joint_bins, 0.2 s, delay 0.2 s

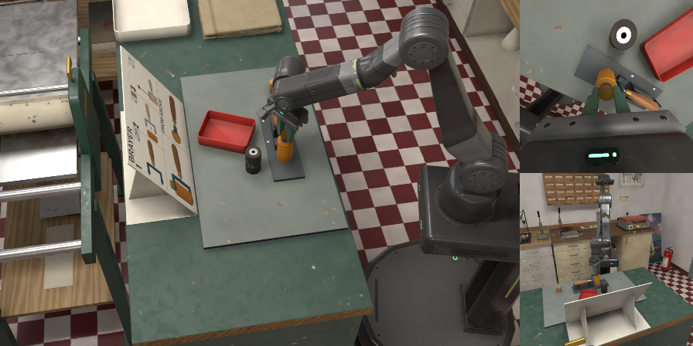R joints 4 38 82 0 60 125, 567 -104 122, 0 0 -100, 77 -63 0, 26. Torso joints 478. Base. Camera 534 1076 1492, 5 -60 -80, -99 -10 1

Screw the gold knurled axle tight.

128 128 128 128 128 177 90 128 128 128 128
